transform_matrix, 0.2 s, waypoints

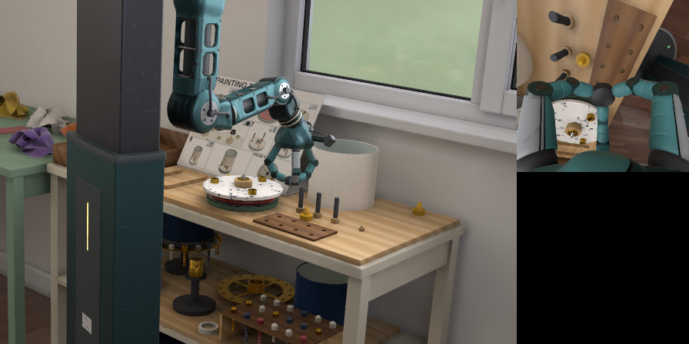R 385 60 894, 0 -1 -100, -100 0 0, 30, tips 0 -24 135, 20 12 135, -20 11 136. Base. Camera -869 -1530 1449, 57 78 -25, 82 -57 6
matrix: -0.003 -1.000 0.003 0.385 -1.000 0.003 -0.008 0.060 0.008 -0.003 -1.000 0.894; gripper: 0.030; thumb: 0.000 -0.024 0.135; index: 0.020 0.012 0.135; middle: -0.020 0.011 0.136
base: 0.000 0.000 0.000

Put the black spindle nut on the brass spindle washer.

matrix: 0.162 -0.987 0.001 0.383 -0.987 -0.162 0.005 0.117 -0.004 -0.001 -1.000 0.894; gripper: 0.015; thumb: 0.000 -0.010 0.127; index: 0.003 -0.001 0.122; middle: -0.002 -0.002 0.121
